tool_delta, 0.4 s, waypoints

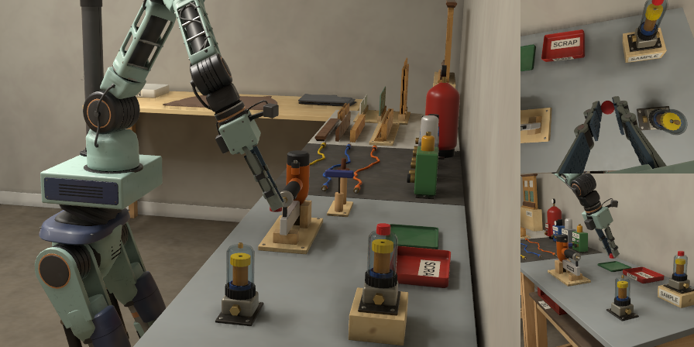R 33 432 1604, 46 89 -3, -7 0 -100, 24. Camera 636, 0 23 97, 100 -1 0

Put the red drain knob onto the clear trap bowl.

R457590486495500508495
